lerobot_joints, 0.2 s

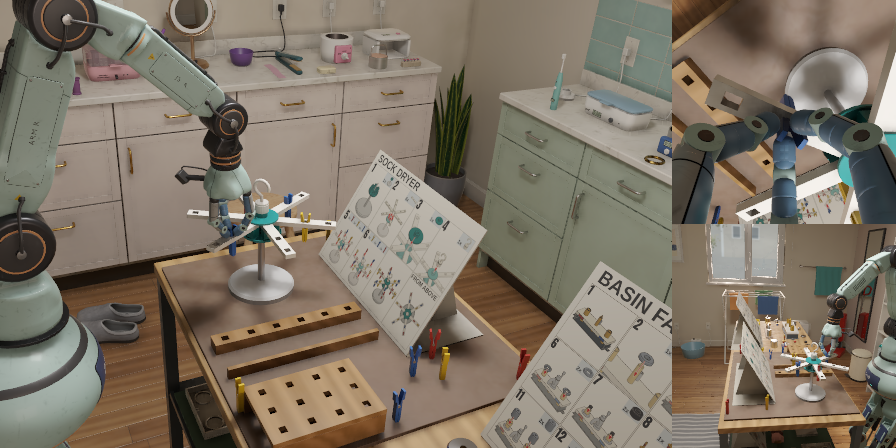R joints -10 9 121 2 43 -21, 397 76 204, 6 5 -100, 87 48 7, 11, tips 0 -12 147, 13 7 147, -11 7 147. Torso joints 320. Base. Camera 5 -1126 910, 41 78 -48, 90 -44 6
{"j1.pos": -9.6, "j2.pos": 8.6, "j3.pos": 121.0, "j4.pos": 2.1, "j5.pos": 42.8, "j6.pos": -21.0, "grip.pos": 7, "thumb_x.pos": 0.0, "thumb_y.pos": -12.3, "thumb_z.pos": 146.7, "index_x.pos": 12.6, "index_y.pos": 6.8, "index_z.pos": 147.0, "middle_x.pos": -11.2, "middle_y.pos": 6.8, "middle_z.pos": 146.9, "t1.pos": 320.3, "forward.pos": 0.0, "left.pos": 0.0, "turn_left.pos": 0.0}

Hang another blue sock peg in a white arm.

{"j1.pos": -9.6, "j2.pos": 8.5, "j3.pos": 121.0, "j4.pos": 2.1, "j5.pos": 42.8, "j6.pos": -21.0, "grip.pos": 14, "thumb_x.pos": 0.0, "thumb_y.pos": -16.8, "thumb_z.pos": 146.7, "index_x.pos": 15.7, "index_y.pos": 8.8, "index_z.pos": 147.0, "middle_x.pos": -14.9, "middle_y.pos": 8.7, "middle_z.pos": 147.0, "t1.pos": 320.3, "forward.pos": 0.1, "left.pos": 0.0, "turn_left.pos": 0.0}
